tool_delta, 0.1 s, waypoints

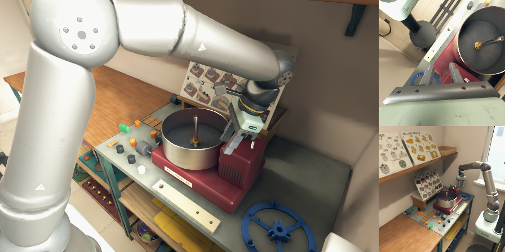R 99 391 441, -34 94 3, -4 -4 100, 38. Base. Camera 1494, 0 60 80, 100 0 0

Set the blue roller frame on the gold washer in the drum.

R482471500502495496500
